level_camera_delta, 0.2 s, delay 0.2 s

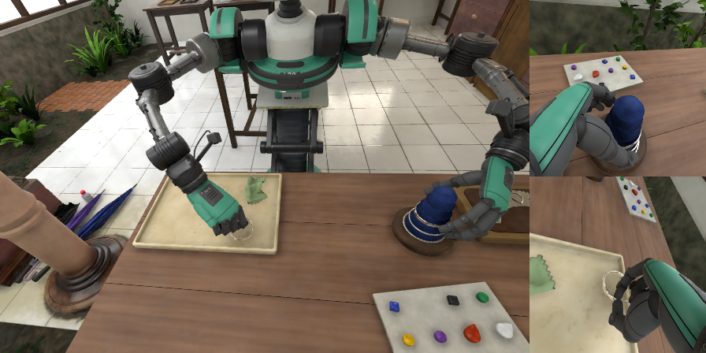R -121 477 323, -1 100 0, 81 1 -58, 0, tips 17 38 107, 20 52 108, 7 45 63, -10 43 56, -22 42 50. L 323 431 309, -67 74 11, 11 -5 99, 82, tips 15 0 125, 21 -94 126, 4 -99 125, -13 -100 121, -29 -100 104. Base. Camera 515, -6 70 71, 100 9 0

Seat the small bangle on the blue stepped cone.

R502481502500499499500t501505499i500496498m500500501r500499501l501499501 L496431502500500500495t500498500i500502500m500506500r500505500l501505502 B500500500
